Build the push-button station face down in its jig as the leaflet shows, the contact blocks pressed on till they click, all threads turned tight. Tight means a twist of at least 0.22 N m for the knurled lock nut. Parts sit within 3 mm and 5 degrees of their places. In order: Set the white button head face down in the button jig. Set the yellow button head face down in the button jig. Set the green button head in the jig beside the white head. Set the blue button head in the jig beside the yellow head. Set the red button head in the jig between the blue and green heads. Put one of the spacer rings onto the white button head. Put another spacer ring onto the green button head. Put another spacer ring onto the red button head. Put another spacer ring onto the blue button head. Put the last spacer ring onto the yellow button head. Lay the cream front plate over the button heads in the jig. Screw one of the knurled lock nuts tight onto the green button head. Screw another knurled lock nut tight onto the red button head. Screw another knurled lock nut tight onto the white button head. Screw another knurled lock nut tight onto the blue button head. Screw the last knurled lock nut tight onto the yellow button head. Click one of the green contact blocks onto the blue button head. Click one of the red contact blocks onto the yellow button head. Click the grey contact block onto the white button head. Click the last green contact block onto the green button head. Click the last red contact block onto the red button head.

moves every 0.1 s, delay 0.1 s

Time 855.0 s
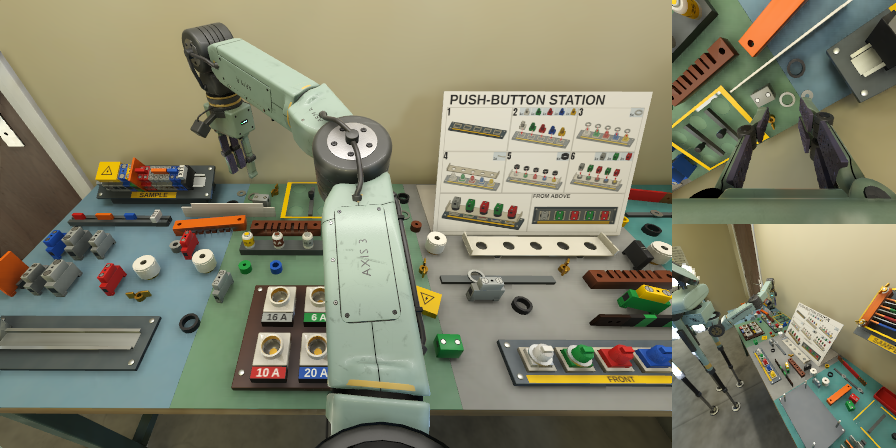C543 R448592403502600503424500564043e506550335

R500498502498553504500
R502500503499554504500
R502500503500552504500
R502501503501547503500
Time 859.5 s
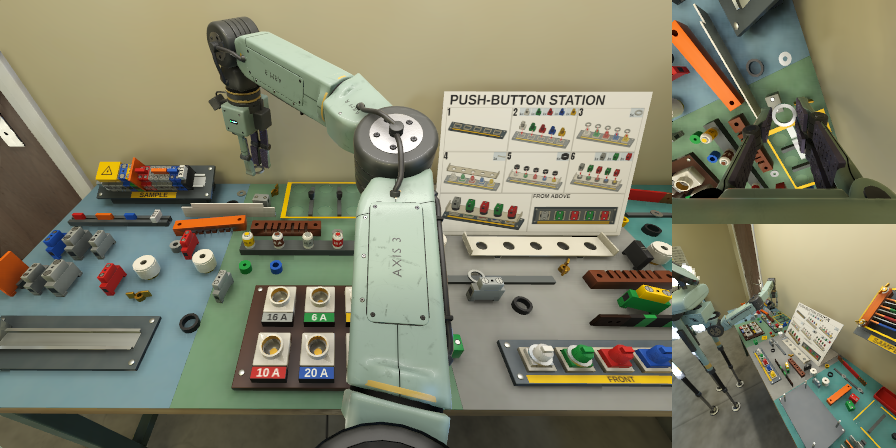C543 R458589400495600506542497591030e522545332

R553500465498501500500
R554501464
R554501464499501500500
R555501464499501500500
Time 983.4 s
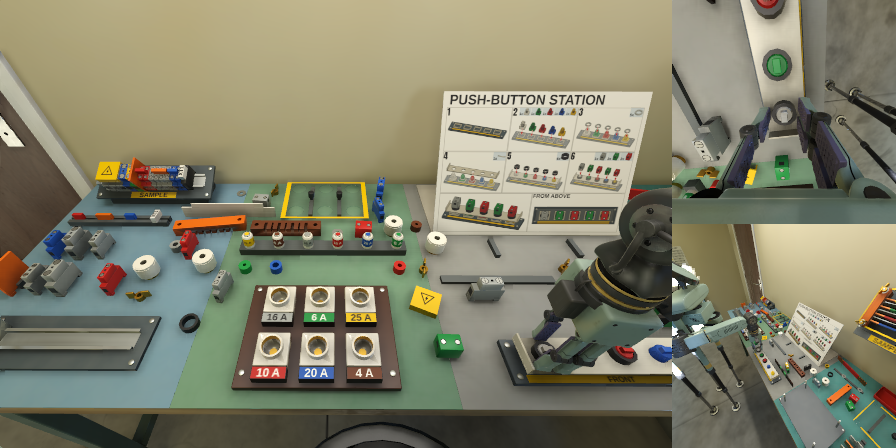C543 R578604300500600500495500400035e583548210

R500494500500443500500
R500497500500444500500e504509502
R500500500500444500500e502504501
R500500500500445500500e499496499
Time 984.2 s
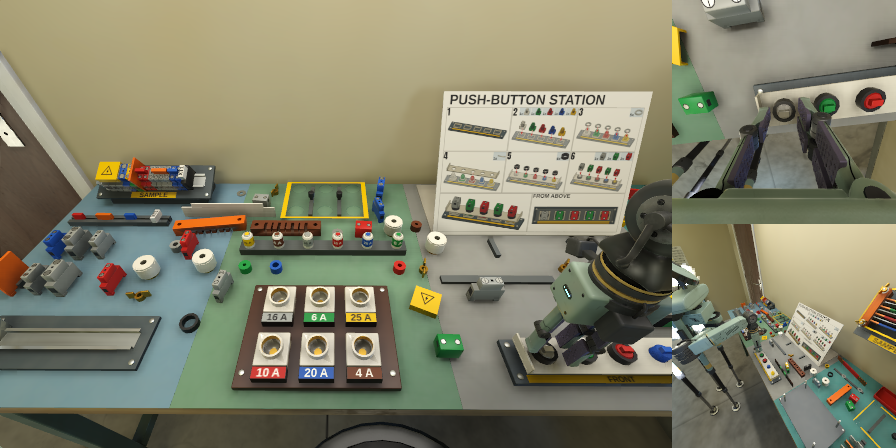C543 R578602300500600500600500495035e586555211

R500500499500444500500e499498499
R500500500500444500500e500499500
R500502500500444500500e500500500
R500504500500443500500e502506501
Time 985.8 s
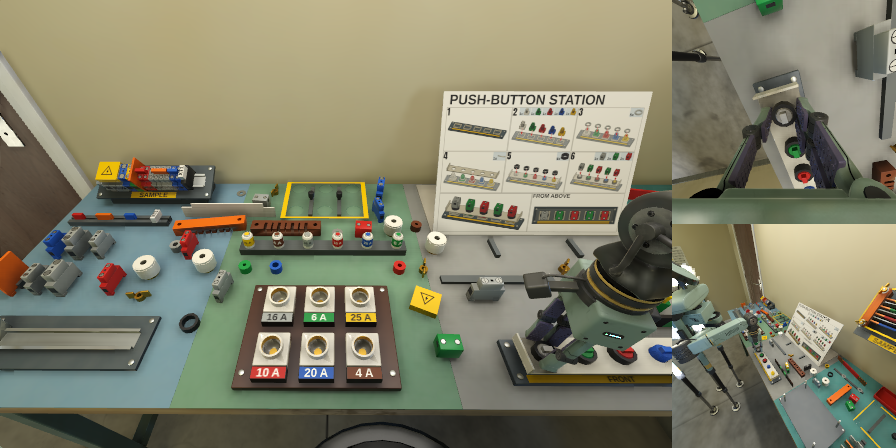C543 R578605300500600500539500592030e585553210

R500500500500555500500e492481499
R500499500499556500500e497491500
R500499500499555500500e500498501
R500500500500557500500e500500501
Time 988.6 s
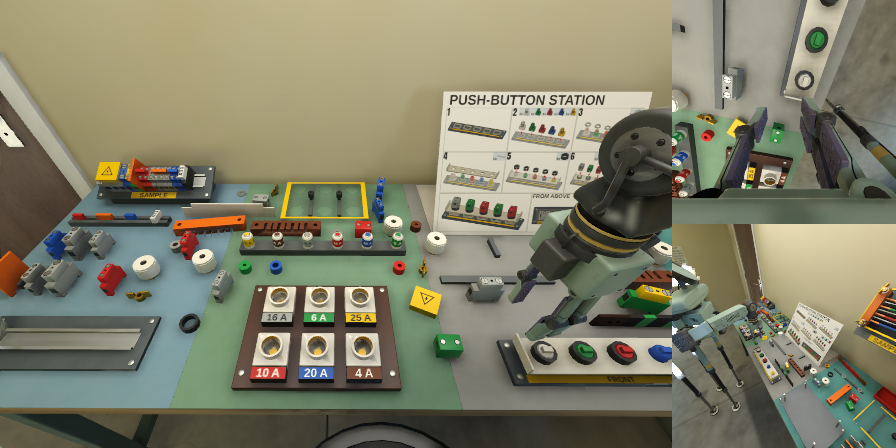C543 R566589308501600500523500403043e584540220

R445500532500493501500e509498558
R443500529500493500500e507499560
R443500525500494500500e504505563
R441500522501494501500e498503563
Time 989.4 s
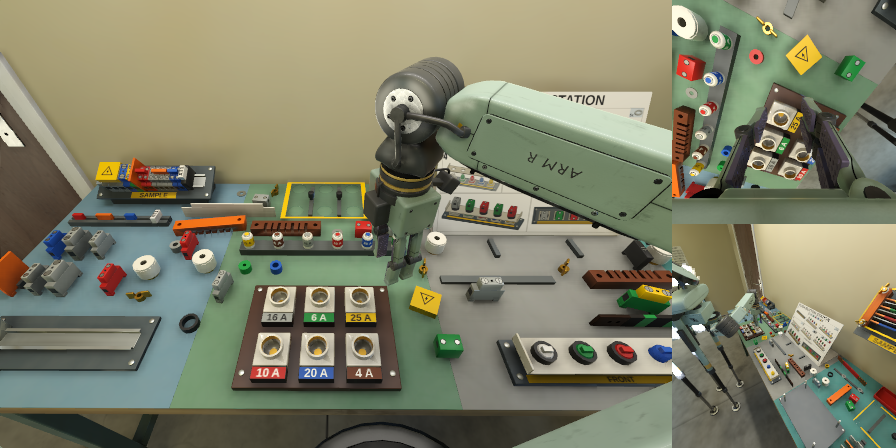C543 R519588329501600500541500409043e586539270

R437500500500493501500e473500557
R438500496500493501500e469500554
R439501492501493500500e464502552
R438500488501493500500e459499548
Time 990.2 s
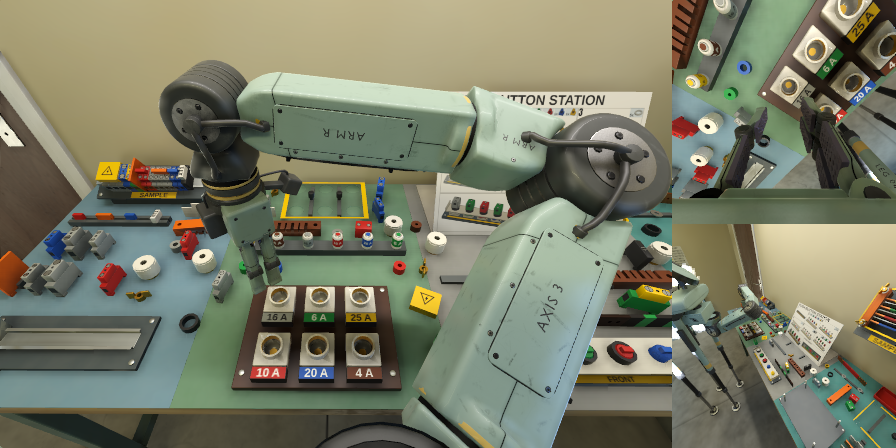C543 R468588324501600500558500418043e556539314

R442506484500494501500e443506531
R450514487500494501500e449511526
R462520491500496501500e462509517
R477520495500498501500
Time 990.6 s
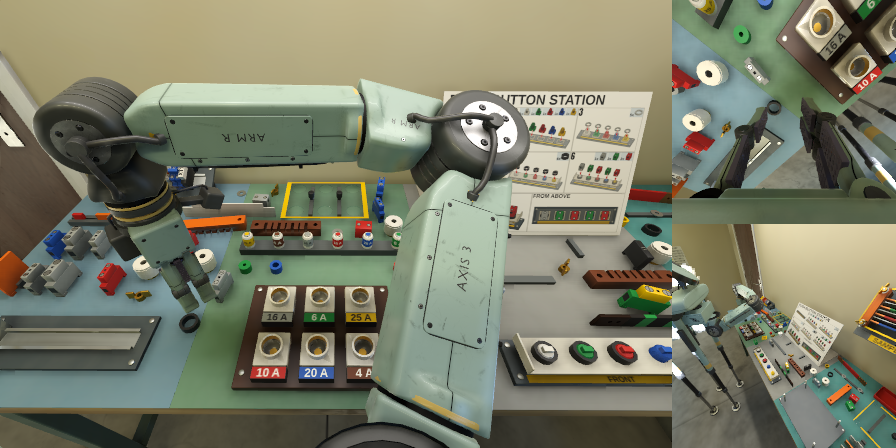C543 R445591318501600500565499424043e534539326

R490516498500499501500
R498510500
R500506500
hold
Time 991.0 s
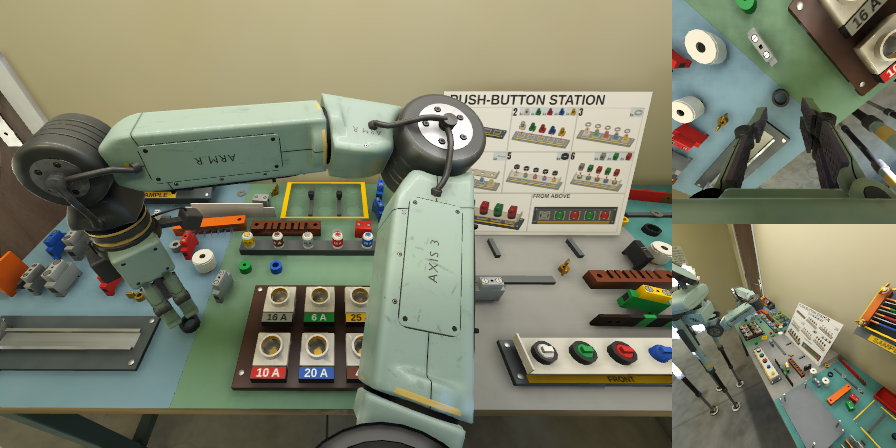C543 R438597316500600500566500425043e527541329

hold
hold
hold
hold
R499504502500500500497
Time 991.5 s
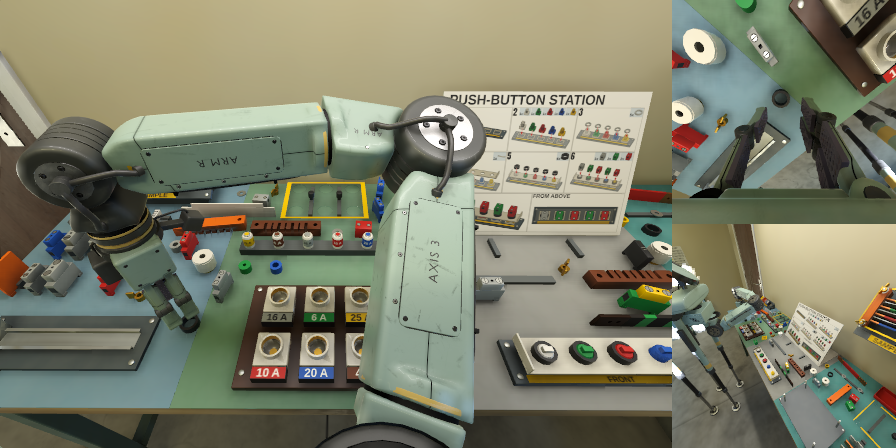C543 R438598317500600500566500425043e528542329

R498509504
R498518504
R499525503
R500526501
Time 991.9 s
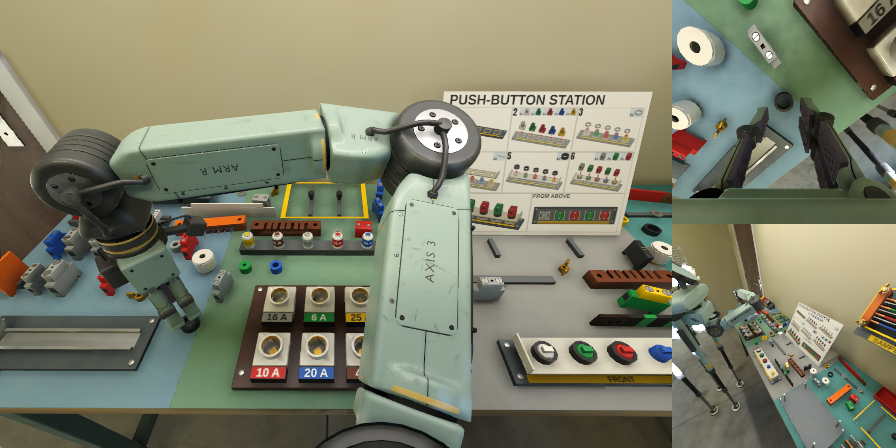C543 R438603318500600500566500425040e527543330

R500522500
R500516500
R500512500500500500483
R500507500
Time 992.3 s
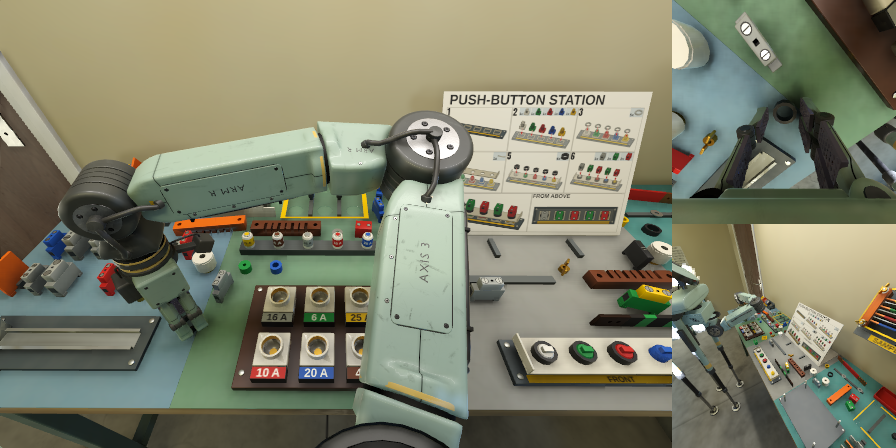C543 R438612318500600500566500425040e527547331

hold
hold
R500500500
hold
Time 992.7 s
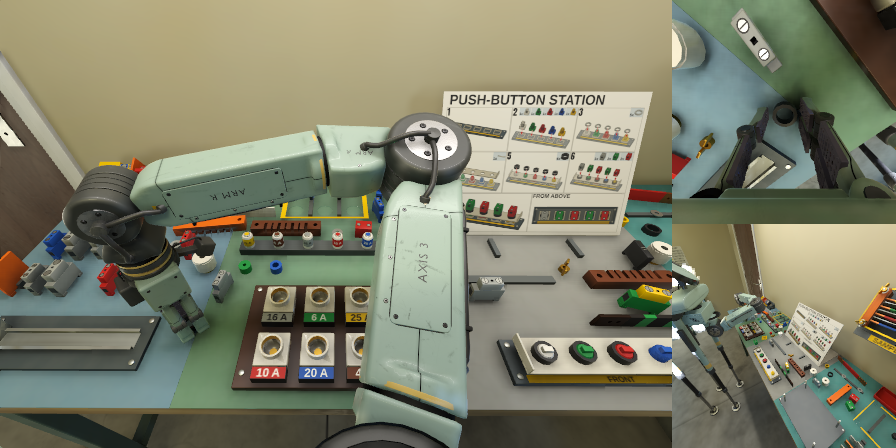C543 R438613318500600500566500425038e527547332

hold
hold
hold
R500494500500500500490
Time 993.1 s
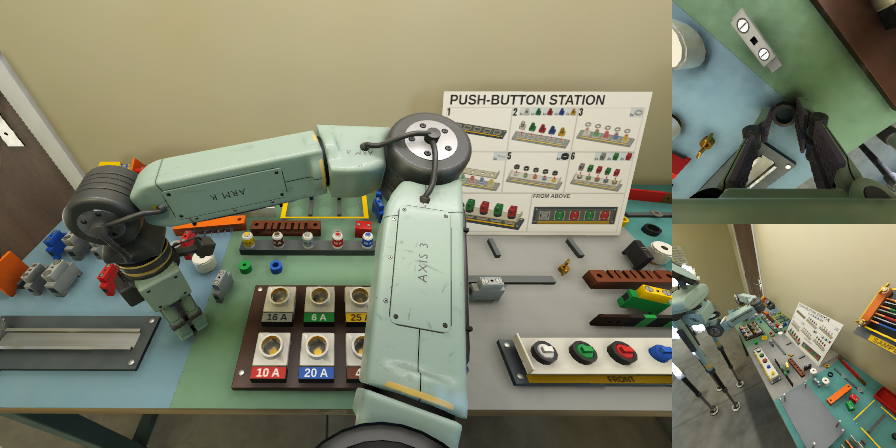C543 R438613318500600500566500425030e527547332

R500486500e500497499
R500473500e500492497
R500462500500499500500e500485494
R500456500500496500500e499483493
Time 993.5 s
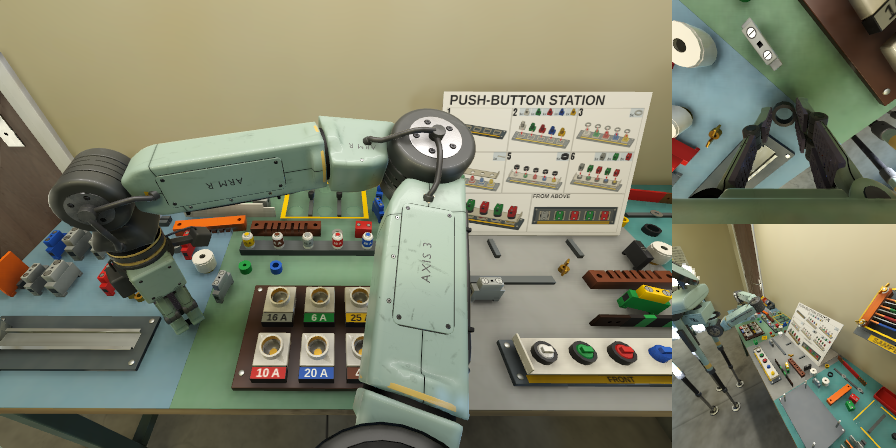C543 R438605318500600500566500425030e527546331

R500457499500490500500e498487495
R500464500500478500500e496496499
R500475500500466500500e494506504
R500486500500455500500e492516508
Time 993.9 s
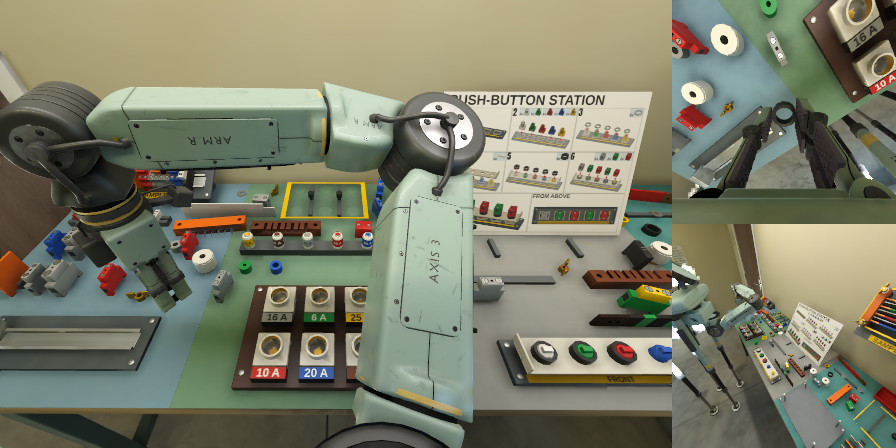C543 R438589318500600500581500441030e527541329

R499493500500450500500
R500497500500451500500
R500498500500458500500e498502501
R500499500500470500500
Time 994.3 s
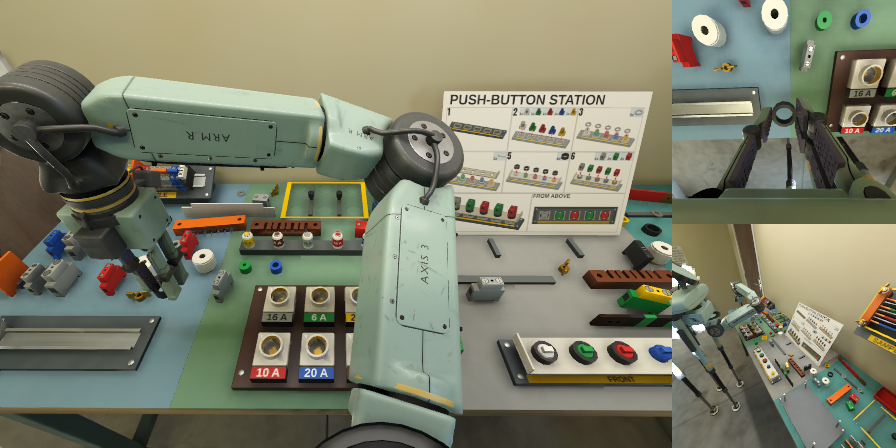C543 R438586318500600500600500504030e524548332

R500499500500482500500
R500500500500490500500
hold
R500500500500498500500
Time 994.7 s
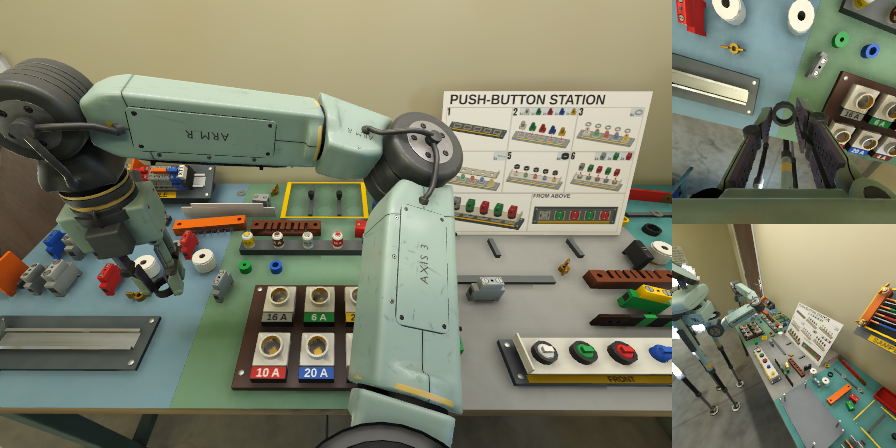C543 R438586318500600500596500528030e524547332

hold
R500500500500500500500
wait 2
B500499500
B501497500
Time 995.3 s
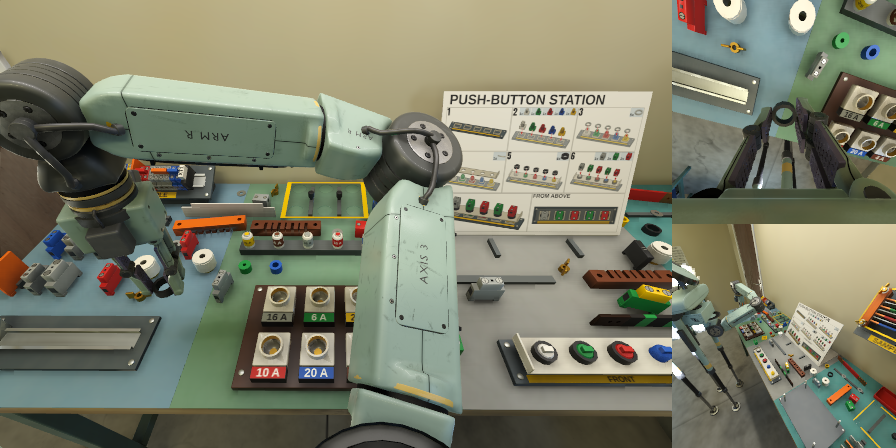C543 R438585318500600500596500528030e524548333

B502494500
B503491500
B504488500
B504486500
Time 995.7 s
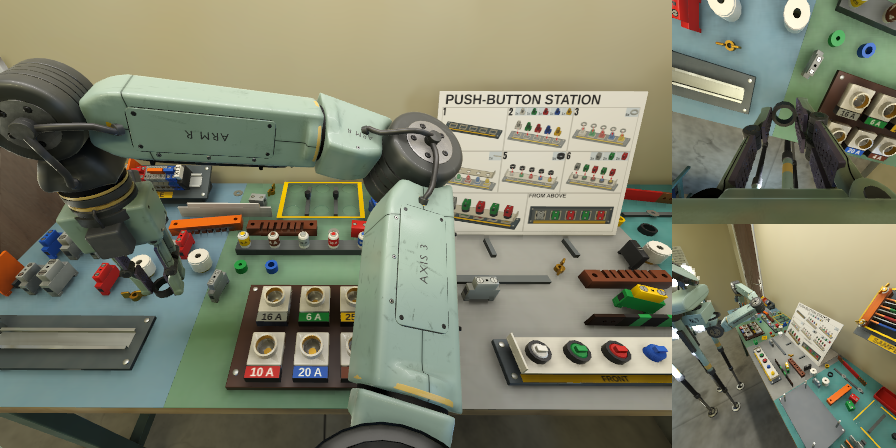C543 R438586318500600500596500528030e524548332

B505484500
B506482500
B507479500
B507476500
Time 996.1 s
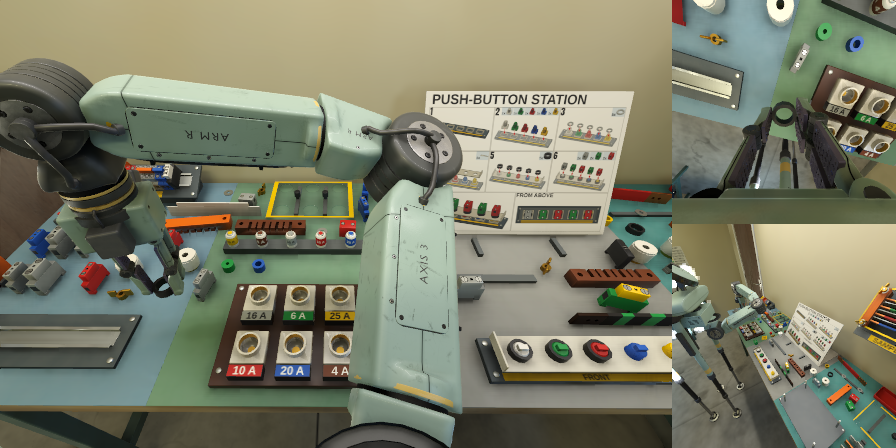C543 R438586318500600500596500528030e523548333

R500500500 B508474500
B509472500
B510470500
B510468500
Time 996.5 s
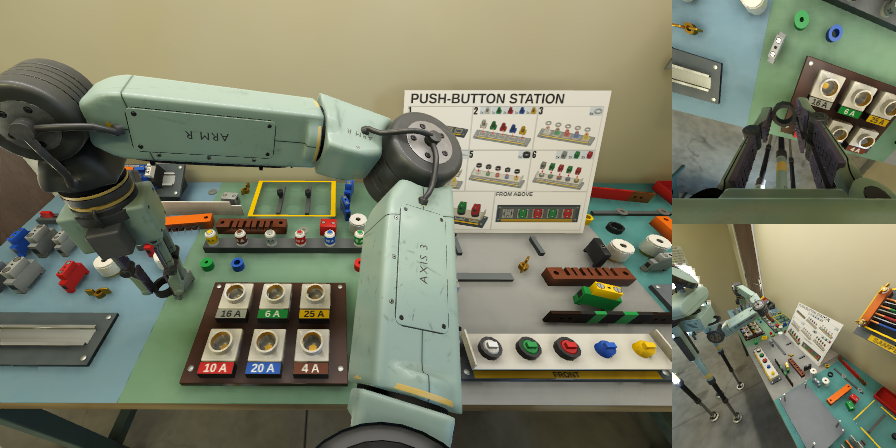C543 R438586318500600500596500528030e522548333

B511466500
B511464500
B512463500
B512461500
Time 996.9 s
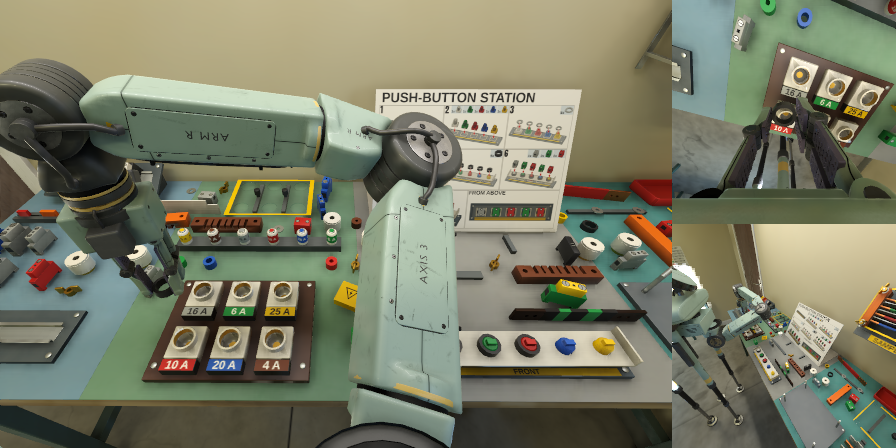C543 R437586318500600500596500528030e522548333

B513459500
B513458499
B514457499
B514455500
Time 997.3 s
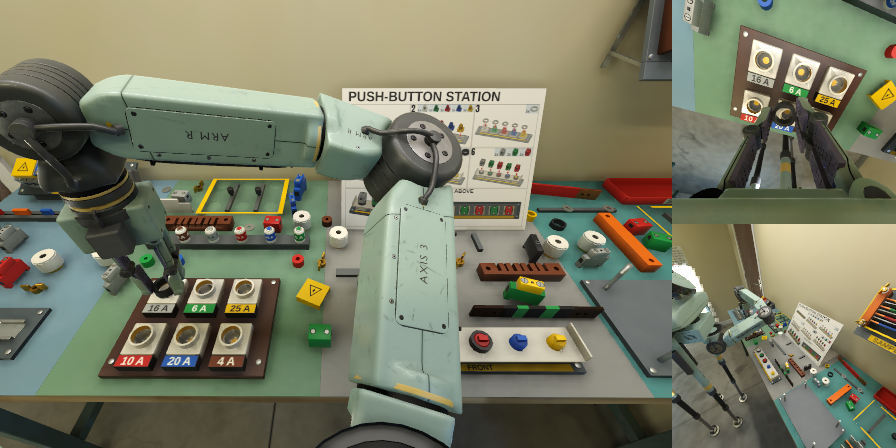C543 R438586318500600500596500528030e521548333

R501500500 B514454500
B514454500
B515454500
B515453500
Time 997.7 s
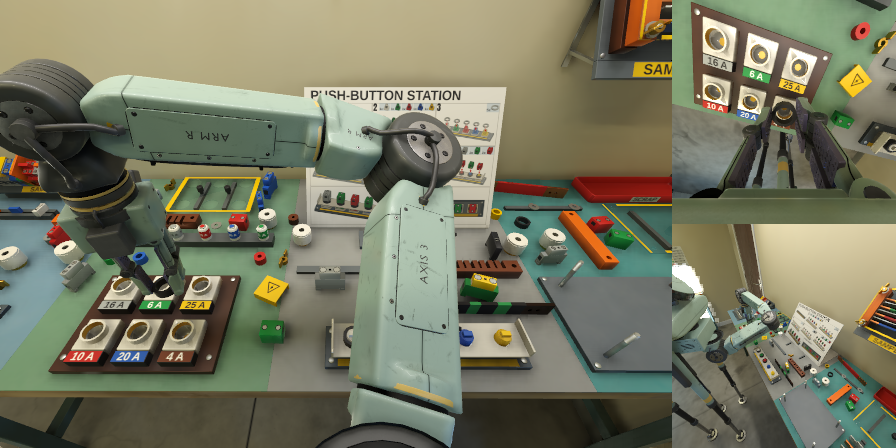C543 R438586318500600500596500528030e521548333

B515452500
B516451500
B516451500
B516451500
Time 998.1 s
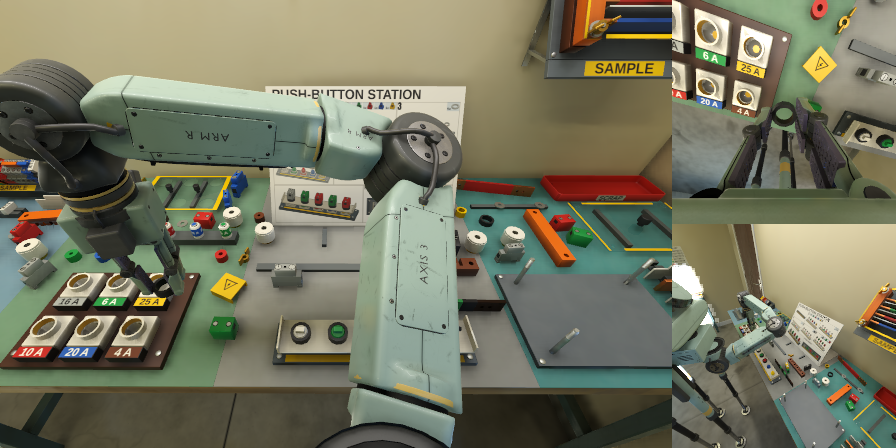C543 R438586318500600500596500528030e524548333

B515451500
B515451499
B515451499
B515452500
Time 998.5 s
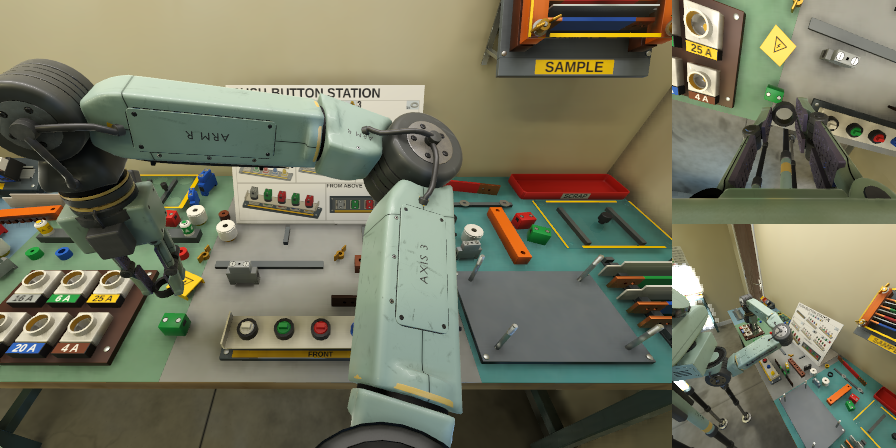C543 R438586318500600500596500528030e521548333

B515453500
B515453500
B515454500
B514456500
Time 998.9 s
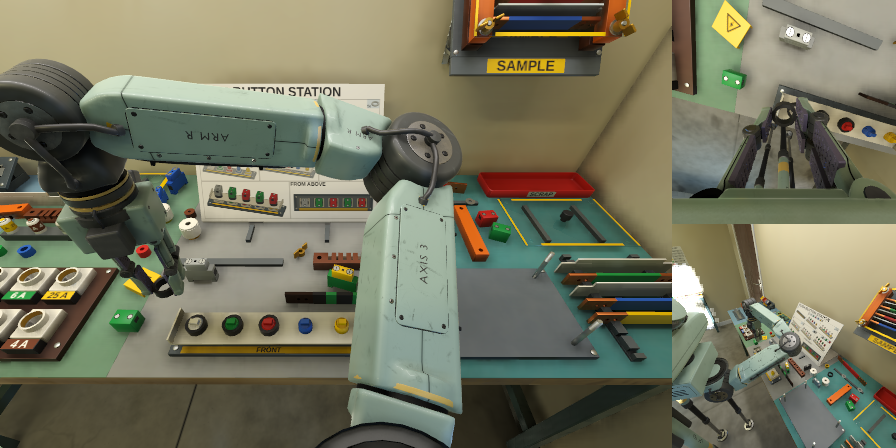C543 R437586318500600500596500528030e521548333

B514456500
B513458500
B513459500
B513460500
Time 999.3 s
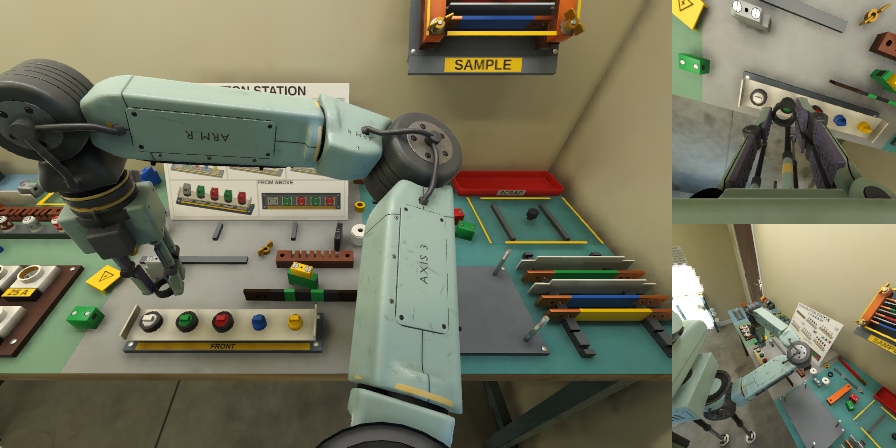C543 R438586318500600500596500528030e522548333

B512461500
B511463500
B511465499
B510467499
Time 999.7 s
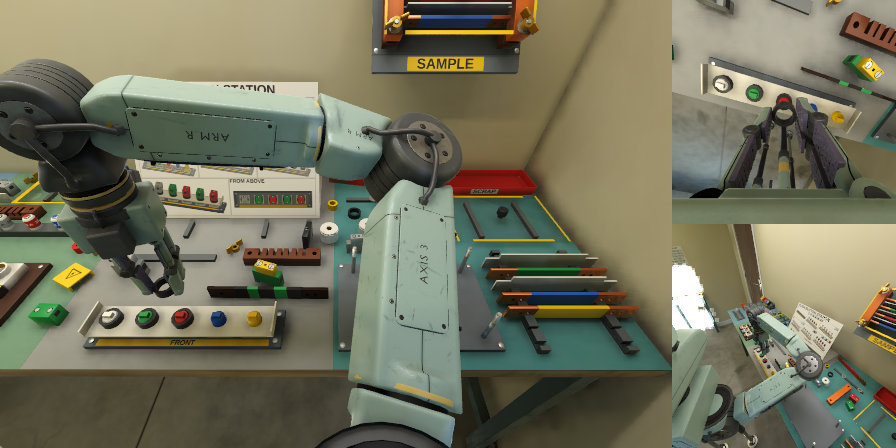C543 R437586318500600500596500528030e522548333

B510469500
B509471500
B509473500
B508475500
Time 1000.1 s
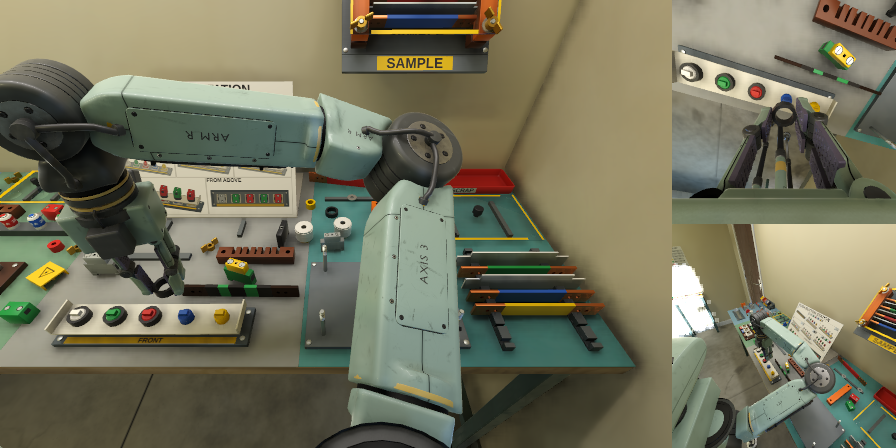C543 R438586318500600500596500528030e522548333

B507478500
B506480500
B505483500
B505485500
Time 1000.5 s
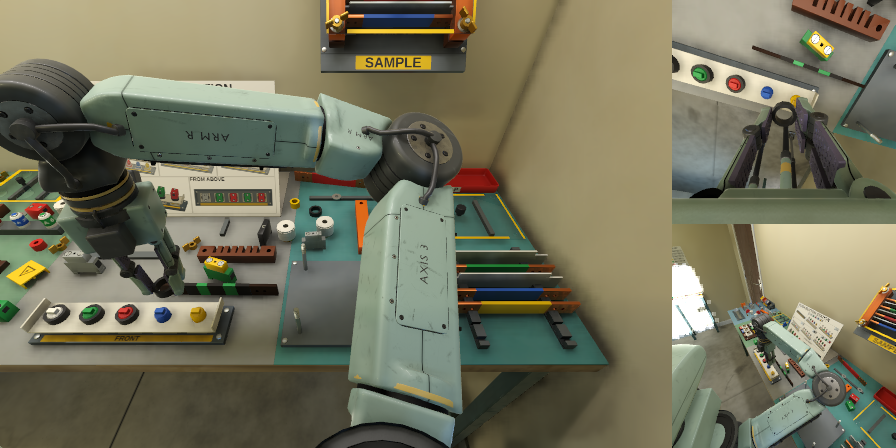C543 R438586318500600500596500528030e523548333

B504488500
B503490500
B502492500
B502495500
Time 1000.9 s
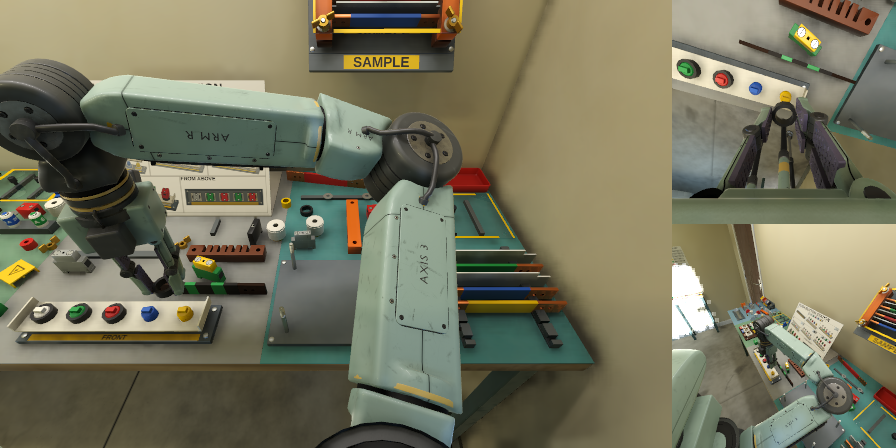C543 R438586318500600500596500528030e524548332

hold
hold
hold
hold
